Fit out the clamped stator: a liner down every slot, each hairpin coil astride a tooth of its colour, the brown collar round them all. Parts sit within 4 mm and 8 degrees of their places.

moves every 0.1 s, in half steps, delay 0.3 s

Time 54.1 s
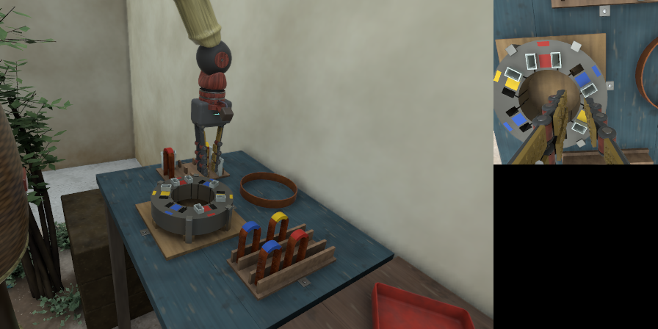C525 R485589438501600499583500556023e434432407

R508496605
R508496605
R507498604
R506500593
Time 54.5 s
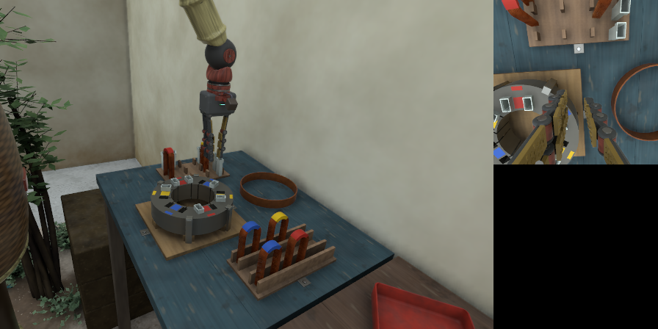C525 R486589462500600499583500555023e433439419

R507502578502502499500
R504502552
R502502525
R500500506
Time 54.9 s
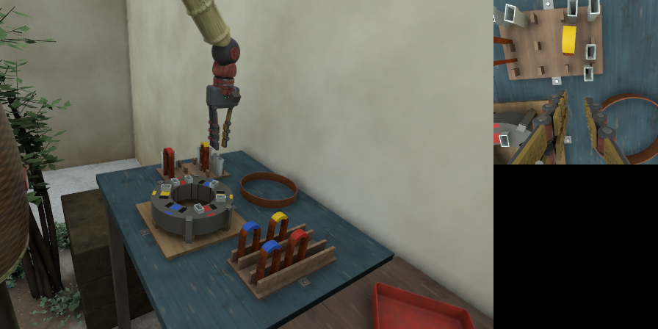C525 R488589484500600499584500555023e432448430

hold
hold
R499500496
R499506498
